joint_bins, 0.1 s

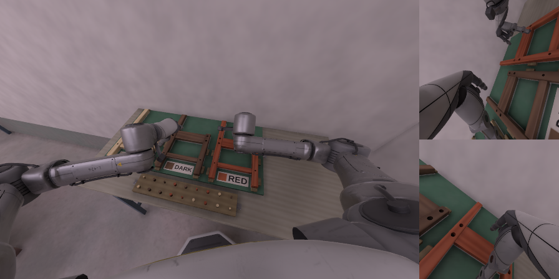R joints 37 51 -58 126 22 -98 93, 570 -228 83, -2 0 -100, 92 -39 -2, 72, tips 9 -10 133, 17 108 136, 7 47 80, -10 43 71. L joints 49 50 -69 133 13 -70 39, 574 83 161, 43 15 -89, -62 77 -17, 74, tips 9 10 133, 16 -112 134, 7 -47 80, -11 -43 72. Torso joints 756. Base. Camera 132 -14 638, 63 -11 -77, -17 -98 0

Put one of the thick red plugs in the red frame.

128 128 128 128 128 128 128 177 128 128 128 128 128 128 128 128 128 128 128 128 129 127 126 128 135 119 136 181 128 128 128 128 128 128 128 128 128 128 128 128 128 128 128 128
